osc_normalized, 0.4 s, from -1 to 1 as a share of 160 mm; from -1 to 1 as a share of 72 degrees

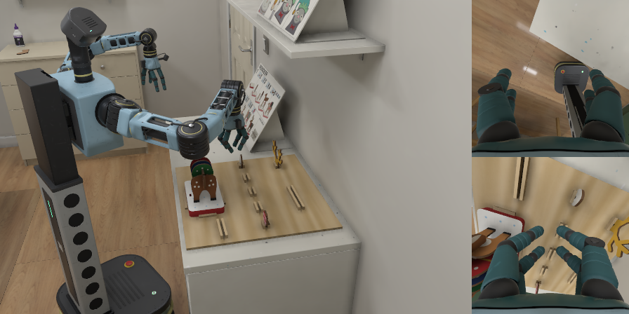R 436 -343 143, -1 1 -100, 99 -15 -1, 18, tips 19 -17 131, 19 17 131, -19 17 131, -19 -17 131. L 459 278 218, 0 0 -100, 0 -100 0, 112, tips 19 66 131, 19 -66 131, -19 -66 131, -19 66 131. Base. Camera -449 -1502 878, 54 70 -47, 78 -62 -2

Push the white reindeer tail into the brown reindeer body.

[0.294, 0.124, -0.250, 0.001, 0.008, -0.148, 0.68, 0.000, 0.000, 0.000, 0.000, 0.000, 0.000, 0.000, 0.000, 0.000, 0.000, 0.000, 0.000, 0.001, 0.002, -0.001, 0.000, 0.000, 0.000, -1.00, 0.000, 0.000, 0.000, 0.000, 0.000, 0.000, 0.000, 0.000, 0.000, 0.000, 0.000, 0.000, 0.000, 0.000, 0.000]
